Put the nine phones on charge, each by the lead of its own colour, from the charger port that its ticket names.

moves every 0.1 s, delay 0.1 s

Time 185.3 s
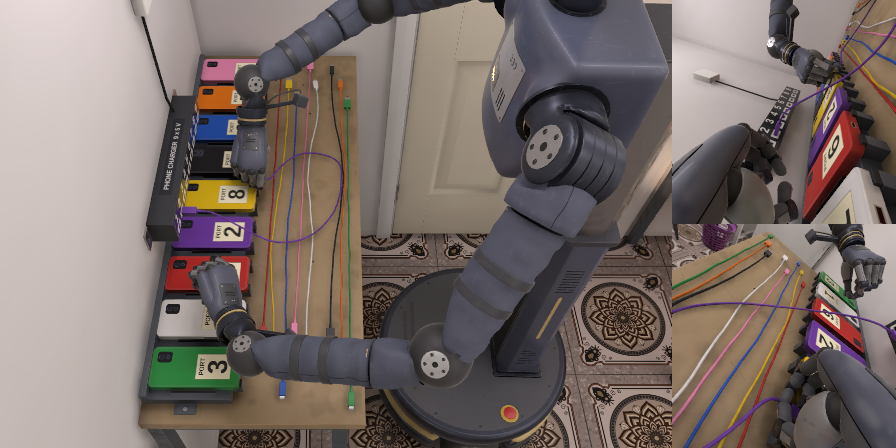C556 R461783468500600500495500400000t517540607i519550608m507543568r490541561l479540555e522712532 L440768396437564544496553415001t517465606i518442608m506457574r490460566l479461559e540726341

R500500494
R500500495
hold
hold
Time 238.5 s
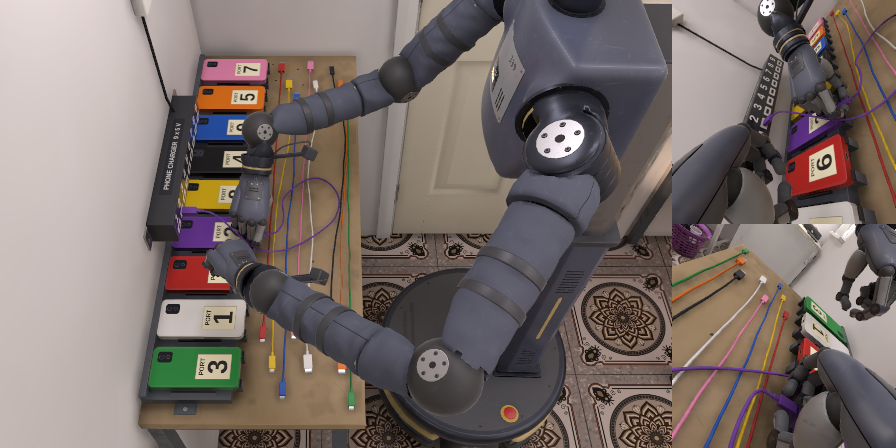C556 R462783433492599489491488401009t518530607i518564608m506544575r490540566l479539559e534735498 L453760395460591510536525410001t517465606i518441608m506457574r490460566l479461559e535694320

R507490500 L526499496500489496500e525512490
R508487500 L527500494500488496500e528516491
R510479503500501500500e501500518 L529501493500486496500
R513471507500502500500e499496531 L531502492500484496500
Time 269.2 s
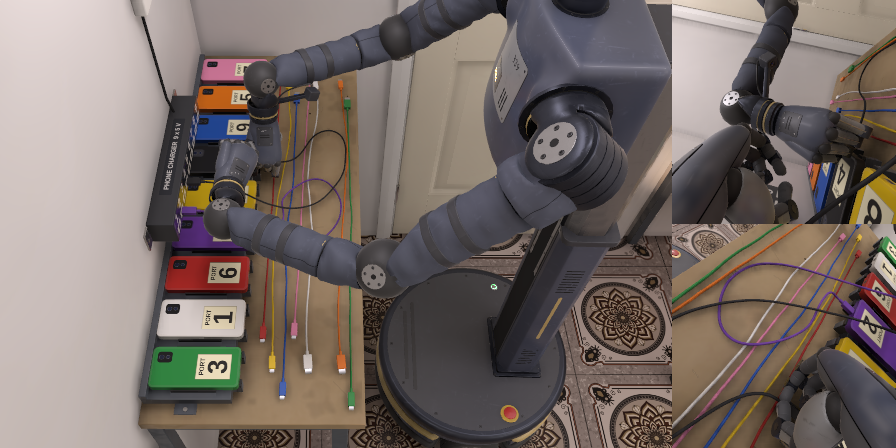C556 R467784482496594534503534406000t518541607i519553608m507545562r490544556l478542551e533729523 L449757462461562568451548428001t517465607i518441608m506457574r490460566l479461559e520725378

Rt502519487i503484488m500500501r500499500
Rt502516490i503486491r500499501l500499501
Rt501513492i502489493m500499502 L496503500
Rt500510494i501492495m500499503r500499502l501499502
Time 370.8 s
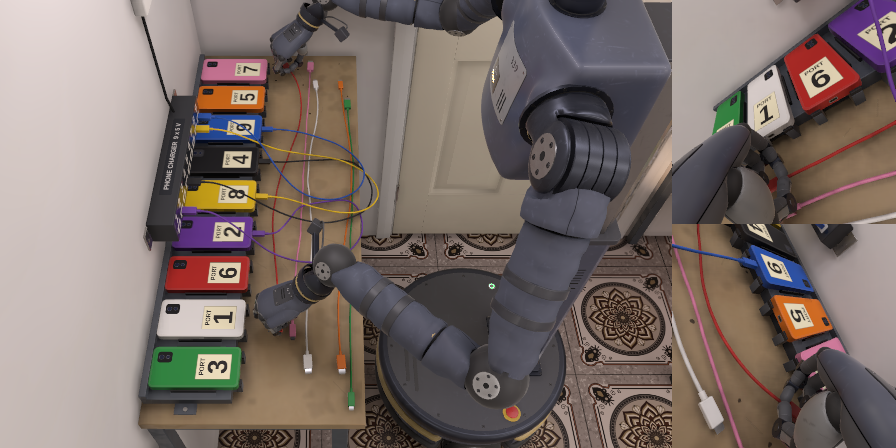C556 R472784558492599513417500445000t517540607i519553608m506546562r490543556l478542551e570733548 L475784385500600500599500516000t518459606i519447607m507455563r490457556l478458551e561732336

hold
hold
R501499499500503500500 L501499499
R501498498501506500500 L501498497499500500500
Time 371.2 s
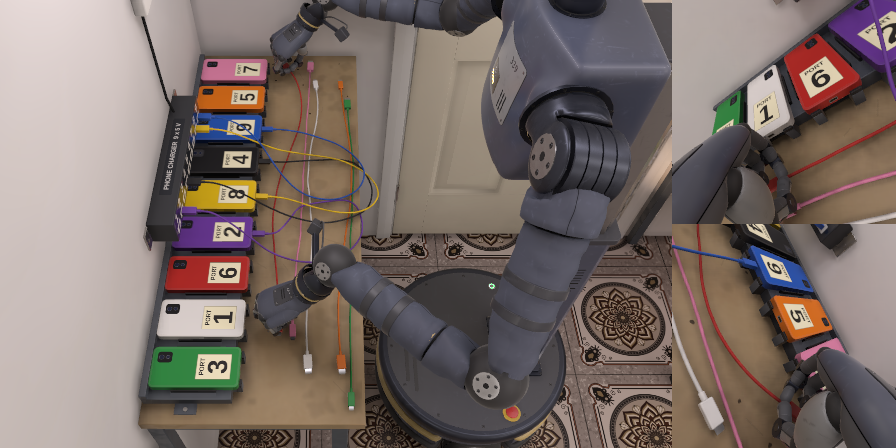C556 R472784557492599513416500445000t517540607i519553608m506546562r490543556l478542551e570733548 L475784385500600500599500516000t518459606i519447607m507455563r490457556l478458551e561732336

R502496495502510501500 L501496493498500500500
R502495494503514501500 L502495491497501500500
R503494493503517501500 L502494490497501500500
R503494493503518501500 L502494490497501500500e499493492
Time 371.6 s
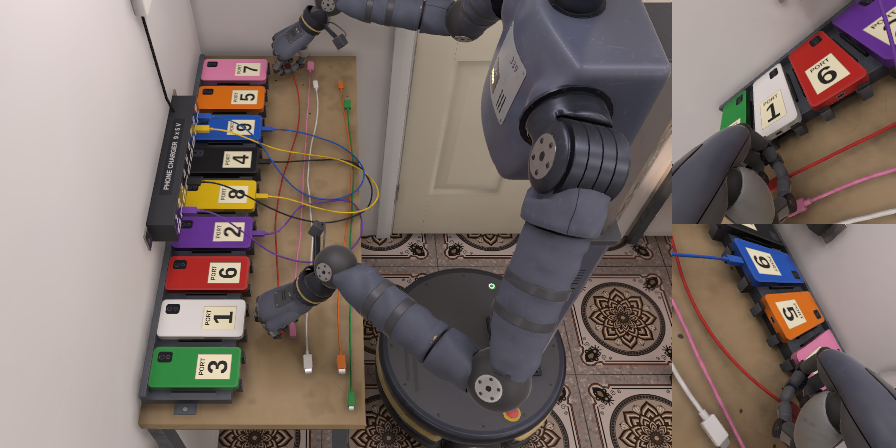C556 R472782556493598518408501461000t517540607i519553608m506546562r490543556l478542551e574735545 L475782382500600497599500515000t518459606i519447607m507455563r490457556l478458551e561731334

R502494493503518501500 L502494490496501500500e499492491
R503494492503517501500 L504494490496500500500
R509494492502515501500 L509494490497500500500
R518495492502512500500 L517495489498501500500
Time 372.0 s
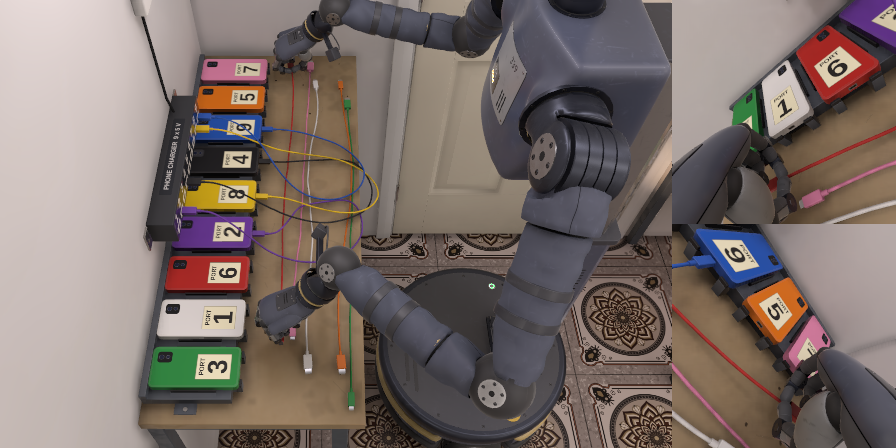C556 R474780552497597523401500486000t517540607i519553608m506546562r490543556l478542551e577740538 L477780377500600492599501514000t518459606i519447607m507455563r490457556l478458551e561728331

R531496491502508500500 L529495488
R541497489501504500500 L540496488
R548497489t502512493i502489494 L547497488
R551498488t502514491i502488492 L550498488
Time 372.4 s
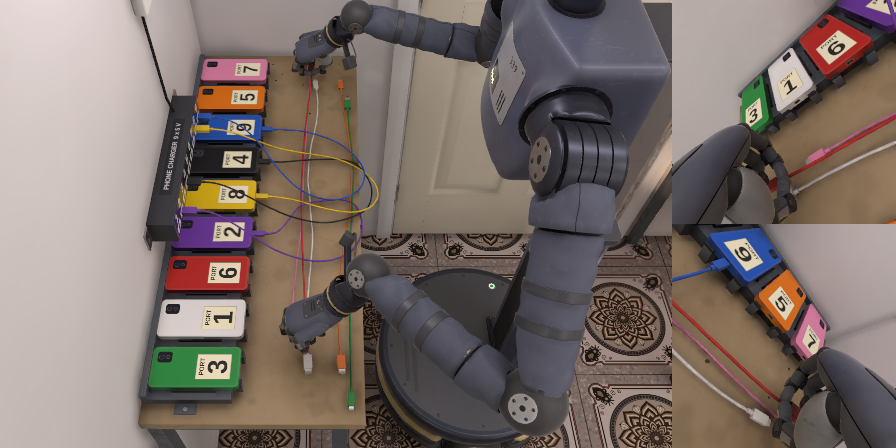C556 R489778548499597525400500497000t517540607i519553608m506546562r490543556l478542551e589743532 L491778372500600490599502513000t518459606i519447607m507455563r490457556l478458551e570723323

R551498488t503516490i503486491 L550498488e529470476
R550498489t503518488i503484489 L549499488e525465477
R550499489t503519486i503482487 L549499488e522462479
R551500489t504521484i505481485 L550500488499501499500e518460481
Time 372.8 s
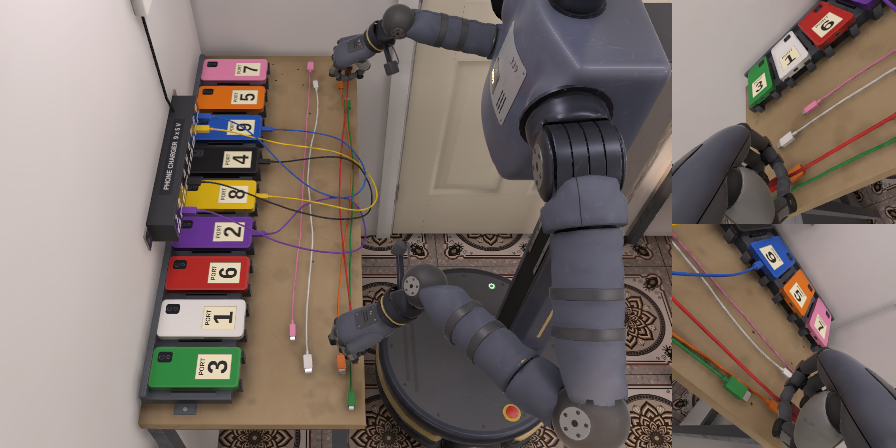C556 R511777543499597525400500497000t517541607i519553608m506546562r490543556l478542551e612739528 L513777367499600490599502513000t518459606i519447607m507455563r490457556l478458551e583710313

R552500489 L550500488
R551500489 L549500489500501500500
R549500489t503518488i504484489 L548500489
R544499490t503515490i503486491r500500499 L543499490500501499500
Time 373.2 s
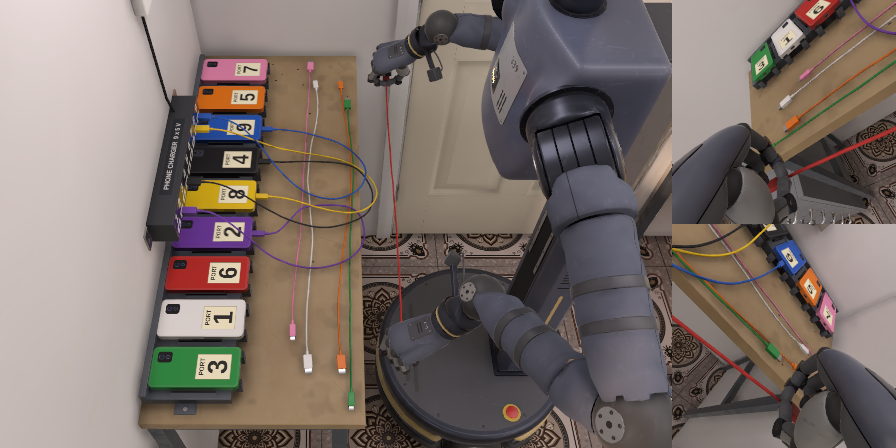C556 R534777538499597525400500497000t517541607i519553608m506546562r490543556l478542551e634727520 L535777362499599490599502512000t518459606i519447607m507455563r490457556l478458551e589692305

R526497491500499500500t502510494i502490494 L525496491500501499500
R504493493500498500500 L504493494500501500500
R479490496500498499500 L479489497500502500500
R460487499500497499500 L460486499500503499500
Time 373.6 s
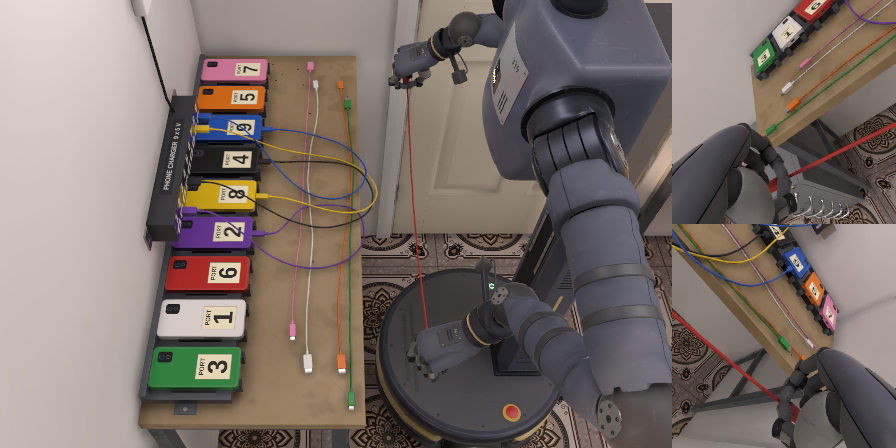C556 R542774534498597525400500495000t517540607i520553608m506546562r490543555l478542551e646717514 L543775358499599490599502510000t518459606i519447607m507455563r490457556l478458551e586680303

R451487498500495499500e454535525 L451487499500505499500
R453490497500494500500e453530524 L452490499500506500500
R471494497 L471494499500504500500
L491497500
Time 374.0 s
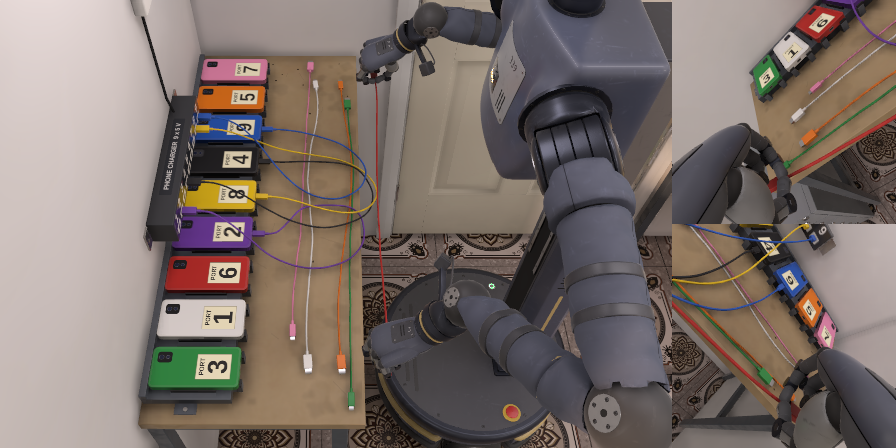C556 R522770533497597525401500488000t517540607i520553608m506546562r490543555l478542551e628731524 L523770358499600490600501503000t518459606i519447607m507455563r490457556l478458551e583680302

hold
L502500500500500501500
hold
hold
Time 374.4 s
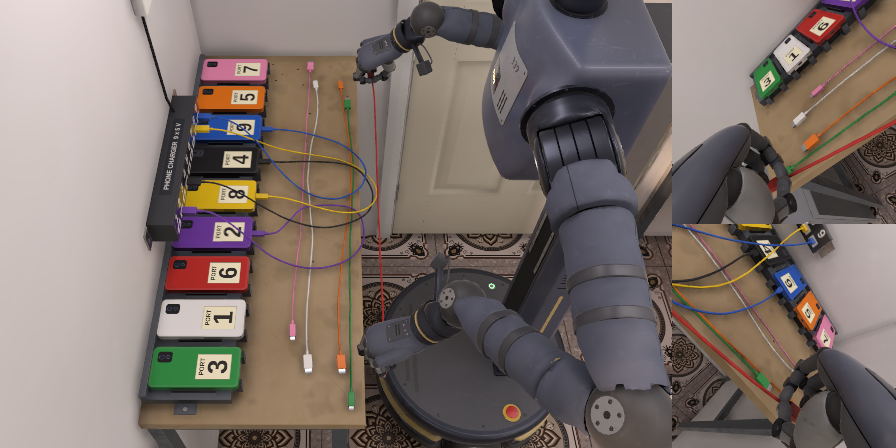C556 R522769533497597525401500488000t517540607i520553608m506546562r490543555l478542551e626732525 L522769358499599490600502502000t518459606i519447607m507455563r490457556l478458551e583680302

R499500500
hold
L501500499
hold
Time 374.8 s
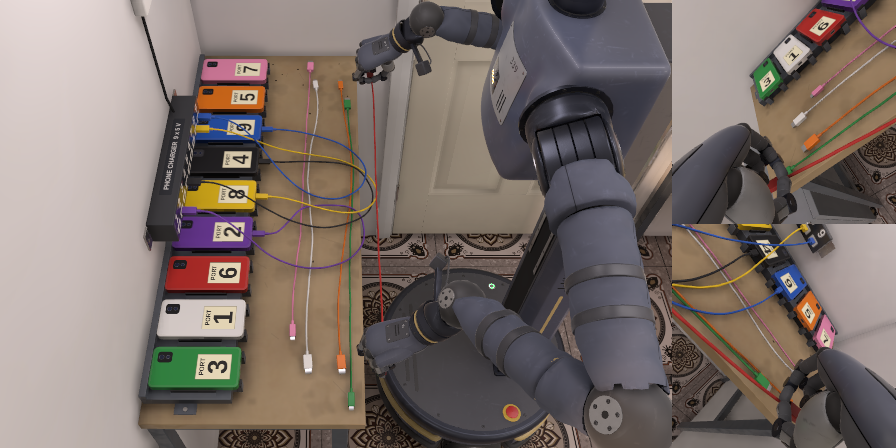C556 R522769533497597525401500488000t517540607i520553608m506546562r490543555l478542551e626732525 L522769358499599490600502502000t518459606i519447607m507455563r490457556l478458551e583680302

hold
L500500500
hold
hold
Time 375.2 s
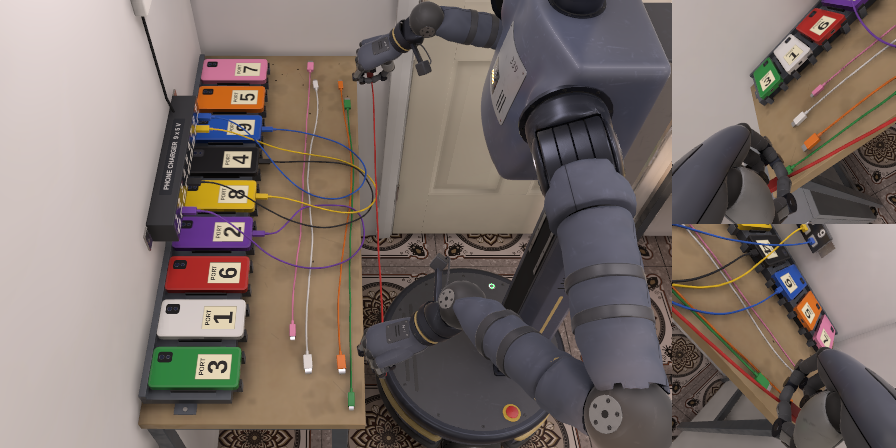C556 R522769533497597525401500488000t517540607i520553608m506546562r490543555l478542551e626732525 L522769358499599490600502502000t518459606i519447607m507455563r490457556l478458551e582680302

hold
R479499496500493500500 L479499500500506500500
R458498491500487500500 L458498499500512500500
R453497489500485499500t502512493i502489493 L453497500500515500500
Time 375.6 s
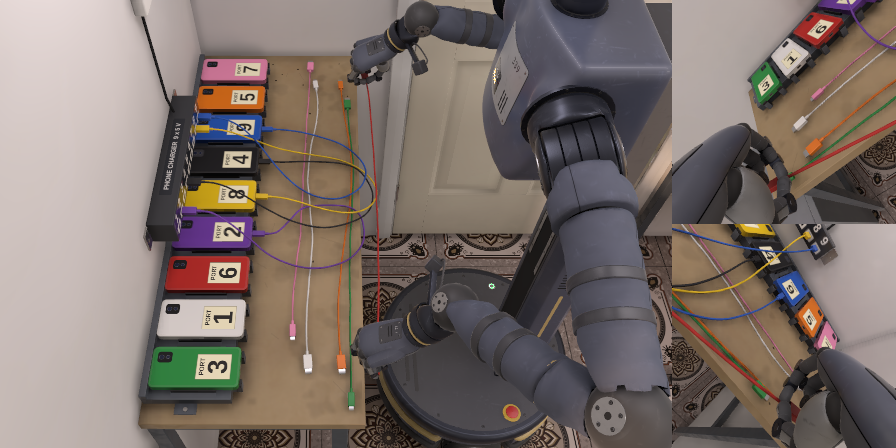C556 R516769532495597525402500481000t517540607i520553608m506546562r490543555l478542551e622733528 L517769357498599490600502496000t518459606i519447607m507455563r490457556l478458551e582681303

R460498488499484499500t502514491i502487492 L460497502500516500500
R470497485499483500500t503516489i503486490 L470497505500517500500
R478496483500483501500t503518487i504484488 L478496506500518500500
R481495482500482501500t503520486i504482487 L481496507500518501500
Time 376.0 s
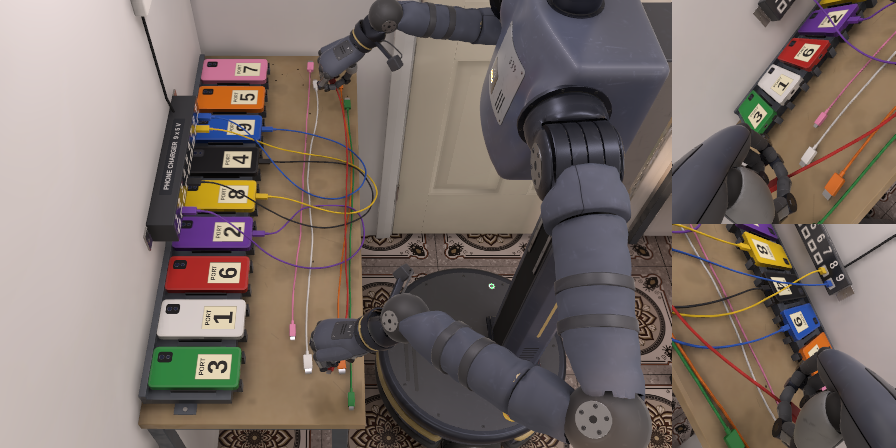C556 R499768526490597523410501457000t517540607i519553608m506546562r490543555l478542551e603736540 L500768359496600491596501472000t518459606i519447607m507455563r490457556l478458551e580689304

R481495482499482500500t504521484i505481485 L480496509500518501500
R481494480499482500500t503520486i504482487e473497510 L480494511500518500500
R481493477500482500500t504521484i505481485 L481492513500518500500
R482491474500482501500t503518488i504484489 L482491514500518500500
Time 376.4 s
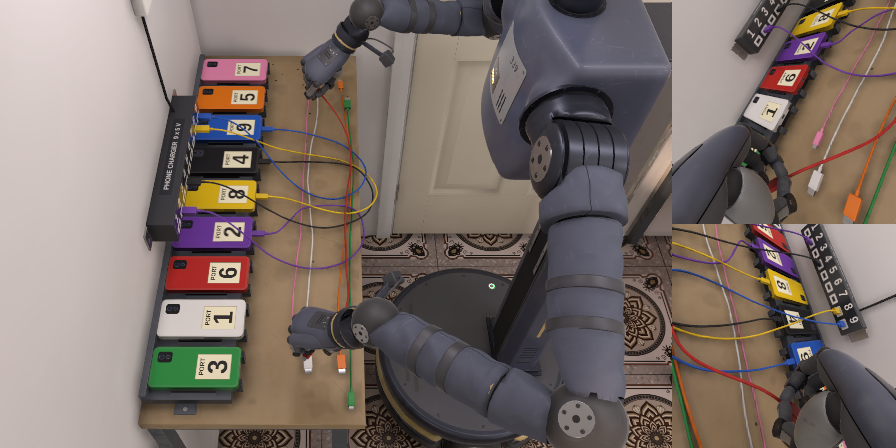C556 R491766517484597519425501434000t517541607i519553608m506546562r490543555l478542551e591734546 L491766363494599492585501447000t518459606i519447607m507455563r490457556l478458551e575692305

R483489473499482501500t503515490i503486491 L482490515500518500500
R483489472499482500500t502512493i502489493 L482489516500519500500
R481490472500483500500t502511493i502490494 L481490518501519500500
R477492470500484500500t502513492i502488492 L477491520501518500500
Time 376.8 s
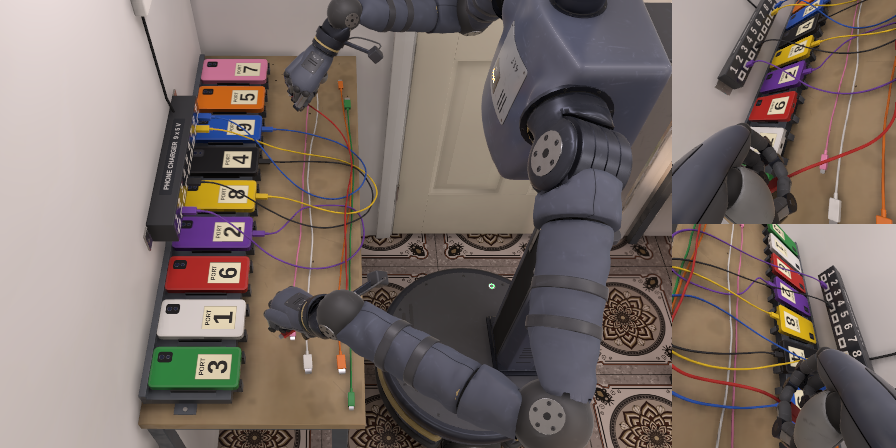C556 R483761505479597514445501416000t518540607i520553608m506546562r490543555l478542551e576733548 L483761370492599494567501425000t519459606i519447607m507455563r490457556l478458551e566697308

R474494467499484500500t502515490i502486490e458504483 L473493523501518501500
R470496464499485501500t502513492i502488492 L469495526501518501500
R467498462500486501500t502515490i502486491 L466497528501518501500
R466498462500486501500t503517488i503484489 L464497528501518501500
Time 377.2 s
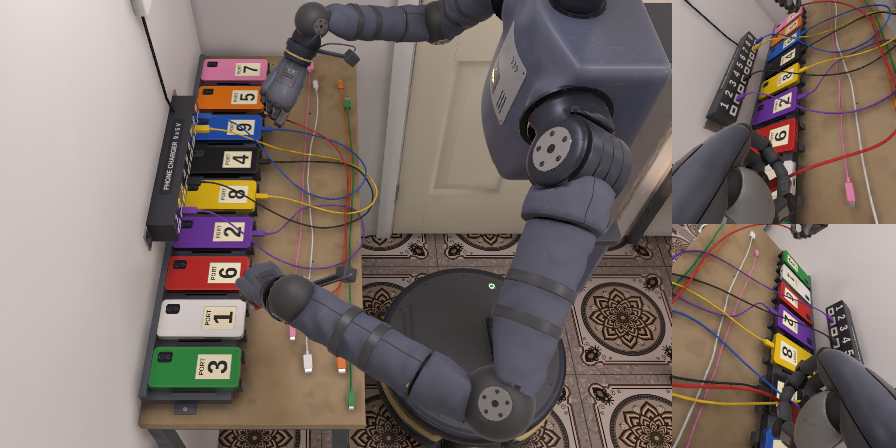C556 R470759489476597509467500406000t517540607i519553608m506546562r490543555l478542551e558734542 L471758381490599499544503410000t519459606i519447607m507455563r490457556l478458551e553705316

R466498462500486501500t503519486i504483487 L464497528501517501500
R466499463500487501500t504521485i504481486 L465497528501517501500
R467499465499488501500t504522484i505480485 L466498526500516501500
R470501473499490501500 L470499520500513501500
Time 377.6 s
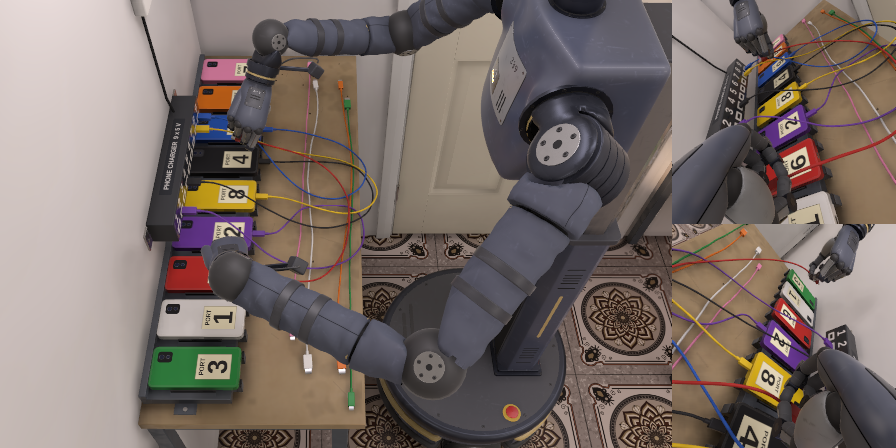C556 R455759473474597504487500401000t517541607i519553608m506546562r490543555l478542551e538731529 L455757394489599503519505402000t519459606i519447607m507455563r490457556l478458551e534711331

R473502482500492501500 L476501513500511500500
R476503491500494501500 L482502506500508500500
R480504498500496501500 L487503501500505501500
R486503500500497501500 L492503500500503501500
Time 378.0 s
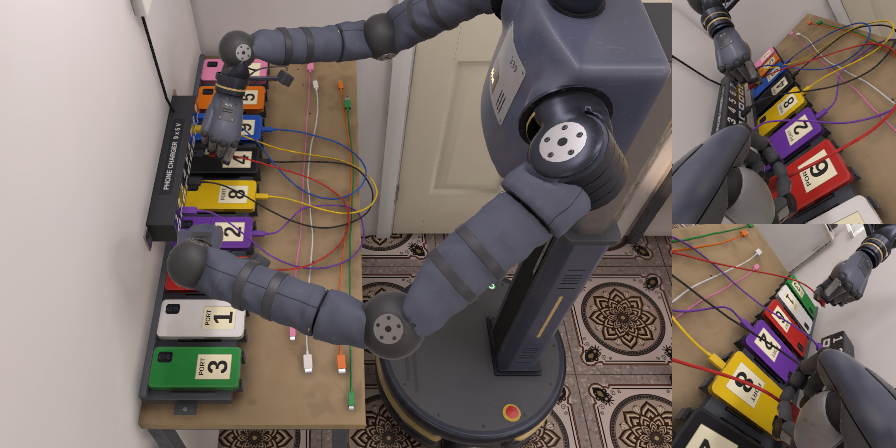C556 R443760466473596501498500400000t517541607i519553608m506546562r490543555l478542551e526725519 L445758399490599505504505400000t519459606i519447607m507455563r490457556l478458551e521709345

R491502500t503518487i504484488 L494501500
R496501500t503514491i503487491m500500499r499501499l500500499
Rt502511493i502490493 L500500500500500500500
hold
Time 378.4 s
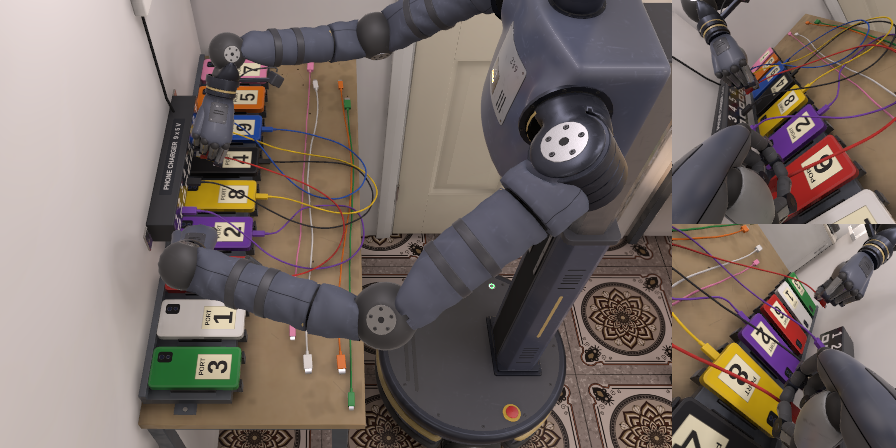C556 R439761466473596500500500400000t517540607i519553608m506546562r490543555l478542550e522723516 L443759399489599505502505400000t519459606i519447607m507455563r490457556l478458551e519709348

Rm500500501r500500501l501500501
hold
hold
hold
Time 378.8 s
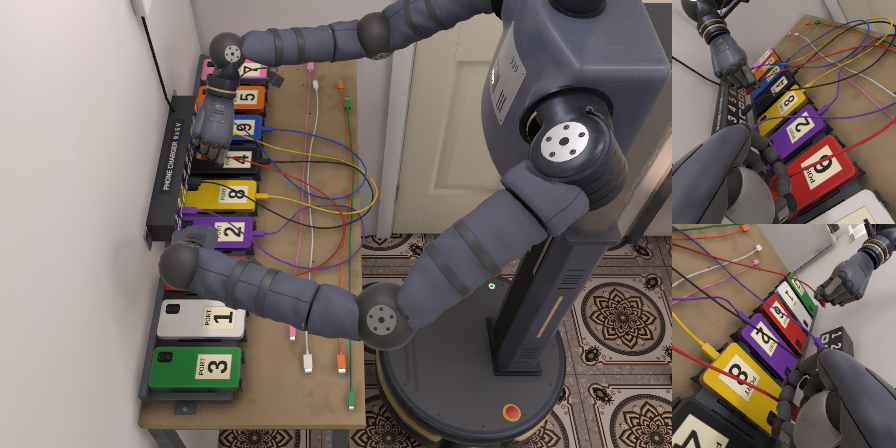C556 R439761466472596500500500400000t518540607i520553608m506546562r490543556l478542551e522723516 L443759399489599505501505400000t519459606i519447607m507455563r490457556l478458551e519709348

hold
hold
hold
hold
